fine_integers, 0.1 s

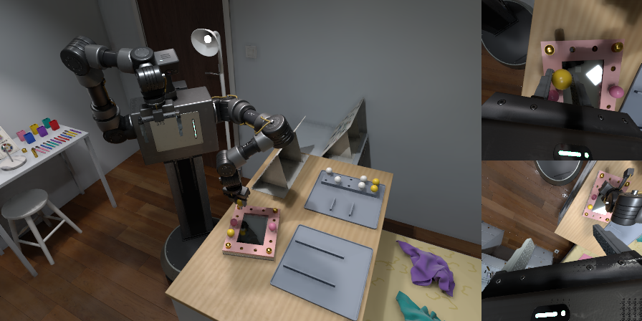R 384 -51 552, 0 0 -100, 0 100 0, 110. L 362 211 121, -22 20 -95, 67 74 0, 33. Base. Camera 1365 -7 1100, -79 18 -59, 27 96 -6
38357,-5095,55200,1,-31409,12,11000,36152,21098,12131,-10308,-26611,-1592,3343,0,0,0

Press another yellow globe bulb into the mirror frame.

38355,-5087,55211,1,-31412,2,11000,35370,19256,11927,-10323,-26625,-1539,2333,-2,1,-3
